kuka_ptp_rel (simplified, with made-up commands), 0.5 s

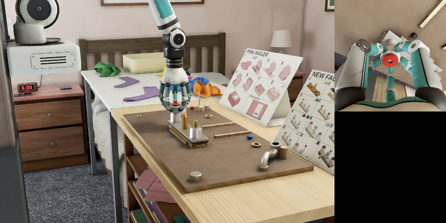R joints -3 41 116 0 24 114, 520 29 103, 0 0 -100, -36 -93 0, 39, tips 0 -28 146, 27 -9 146, 16 23 146, -15 22 147, -26 -8 146. Torso joints 836. Base. Camera 5 -1262 457, 34 90 -26, 93 -36 -2

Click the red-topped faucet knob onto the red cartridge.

PTP_REL {A1 -0.36, A2 -2.75, A3 0.65, A4 -0.03, A5 2.05, A6 0.39}
GRIP(56.1)
SET_thumb({thumb_x 0.0, thumb_y -10.5, thumb_z 0.4})
SET_index({index_x 10.7, index_y -3.2, index_z 0.9})
SET_middle({middle_x 6.2, middle_y 7.7, middle_z 0.8})
SET_ring({ring_x -7.1, ring_y 7.8, ring_z 0.2})
SET_little({little_x -9.4, little_y -3.9, little_z 0.8})
